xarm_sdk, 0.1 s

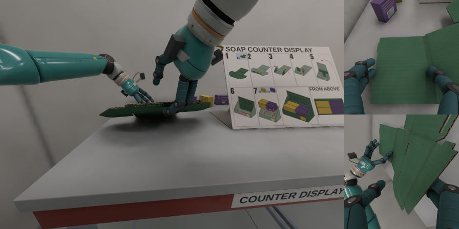R 473 66 120, 51 51 -69, -49 -48 -73, 66, tips 0 -42 146, 12 41 147, -12 41 146. L 699 175 27, 29 -60 -74, -95 -30 -13, 106, tips 0 62 145, 12 -61 147, -12 -61 146. Base. Head 7 19. Camera 195 11 162, 94 11 -32, 12 -99 0
right.set_servo_cartesian([472.8, 65.7, 119.7, -133.4, 0.2, -45.0])
right.set_gripper_position(446)
right.move_thumb(0.0, -42.0, 145.7)
right.move_index(11.5, 41.1, 146.5)
right.move_middle(-11.5, 41.3, 146.5)
left.set_servo_cartesian([699.4, 174.6, 27.1, -170.1, -40.9, -79.2])
left.set_gripper_position(714)
left.move_thumb(0.0, 62.0, 145.0)
left.move_index(11.5, -61.2, 146.6)
left.move_middle(-11.5, -60.7, 146.4)
base.move(0.0, 0.0, 0.0)
head.move(6.9, 18.8)

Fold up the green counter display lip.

right.set_servo_cartesian([473.8, 65.8, 119.3, -133.5, 0.2, -45.0])
right.set_gripper_position(443)
right.move_thumb(0.0, -42.3, 145.8)
right.move_index(11.5, 40.7, 146.5)
right.move_middle(-11.5, 41.6, 146.5)
left.set_servo_cartesian([699.5, 174.7, 10.5, -169.6, -40.2, -79.5])
left.move_thumb(0.0, 62.0, 146.0)
left.move_index(11.5, -61.0, 146.2)
base.move(0.0, -0.1, 0.0)
